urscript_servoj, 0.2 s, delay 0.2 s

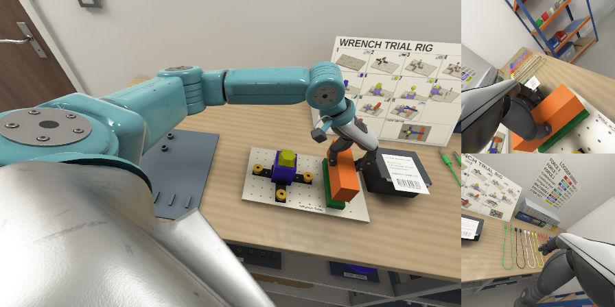R joints 145 50 -124 100 94 -64 46, 537 -279 345, 1 1 -100, 100 0 1, 96, tips 15 -12 123, 21 106 124, 4 106 125. L joints 69 41 -66 100 71 -59 1, 523 118 108, 1 -3 -100, -62 79 -3, 35, tips 15 -21 124, 23 -71 126, 6 -71 125. Torso joints 346. Base. Head 50 50. Camera 105 59 518, 42 49 -76, 76 -65 0
servoj([2.5234, 0.8783, -2.1601, 1.7385, 1.6386, -1.1239, 0.8113]) # right
rq_move(0) # right
set_thumb([0.015, -0.012, 0.123]) # right
set_index([0.021, 0.106, 0.124]) # right
set_middle([0.004, 0.106, 0.125]) # right
servoj([1.2084, 0.7195, -1.1572, 1.7370, 1.2448, -1.0373, 0.0201]) # left
rq_move(163) # left
set_thumb([0.015, -0.021, 0.124]) # left
set_index([0.023, -0.071, 0.126]) # left
set_middle([0.006, -0.071, 0.125]) # left
set_torso([0.346])
set_base([0.000, 0.000, 0.0000])
set_head([0.8682, 0.8667])

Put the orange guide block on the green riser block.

servoj([1.1864, 0.7218, -1.1605, 1.7388, 1.2199, -1.0116, 0.0280]) # left
rq_move(204) # left
set_thumb([0.017, -0.041, 0.119]) # left
set_index([0.022, -0.061, 0.124]) # left
set_middle([0.006, -0.061, 0.122]) # left
set_head([0.8661, 0.8662])
